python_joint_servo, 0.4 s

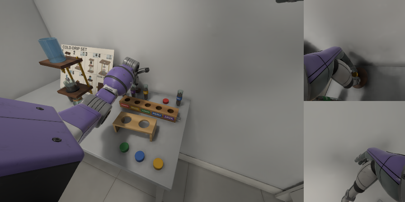R joints 131 21 -58 135 -150 94 -30, 443 93 484, 44 89 -14, 89 -43 15, 96, tips 15 -12 123, 21 106 124, 4 106 125, -13 107 122. L joints 76 42 -4 59 14 -75 37, 608 576 37, 4 -3 -100, -58 -82 0, 4, tips 15 -32 124, 16 -59 125, 6 -44 71, -10 -40 63. Torso joints 318. Base. Camera 180 57 450, 58 52 -63, 66 -75 0
right.servo_j([2.287, 0.371, -1.020, 2.356, -2.615, 1.641, -0.515])
right.gripper.move(0.096)
right.move_thumb(0.015, -0.012, 0.123)
right.move_index(0.021, 0.106, 0.124)
right.move_middle(0.004, 0.106, 0.125)
right.move_ring(-0.013, 0.107, 0.122)
left.servo_j([1.335, 0.736, -0.061, 1.038, 0.246, -1.308, 0.649])
left.gripper.move(0.004)
left.move_thumb(0.015, -0.032, 0.124)
left.move_index(0.016, -0.059, 0.125)
left.move_middle(0.006, -0.044, 0.071)
left.move_ring(-0.010, -0.040, 0.063)
torso.move(0.318)
base.move(0.000, 0.000, 0.000)

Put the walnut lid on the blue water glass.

left.servo_j([1.455, 0.770, -0.070, 1.095, 0.253, -1.467, 0.603])
left.gripper.move(0.000)
left.move_thumb(0.016, -0.042, 0.121)
left.move_index(0.018, -0.050, 0.122)
left.move_middle(0.006, -0.044, 0.067)
left.move_ring(-0.010, -0.040, 0.059)
